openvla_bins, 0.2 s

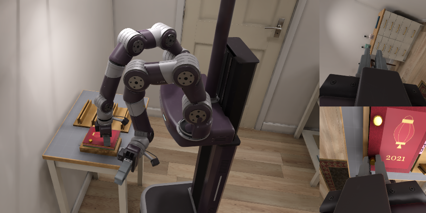R -242 162 1333, -5 79 61, -13 -61 78, 15. L -138 248 993, -34 61 -71, -15 71 69, 14. Base. Camera 1018, 5 -79 -61

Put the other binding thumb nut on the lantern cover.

128 128 128 123 193 180 1 128 128 128 128 128 128 39 128 128 128
